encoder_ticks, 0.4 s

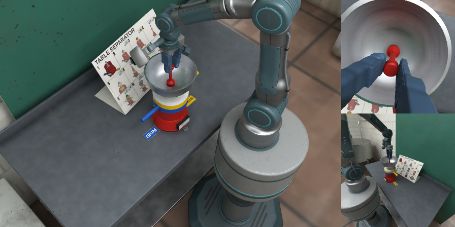R joints 0 3 122 1 55 13, 424 2 345, 1 2 -100, 25 97 2, 22. Torso joints 223. Base. Camera -68 836 1442, 29 -49 -82, -87 -50 0
2053,2078,3434,2062,2673,2200,22,223,0,0,2048

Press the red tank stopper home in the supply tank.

2054,2080,3433,2065,2674,2197,40,223,0,0,2048
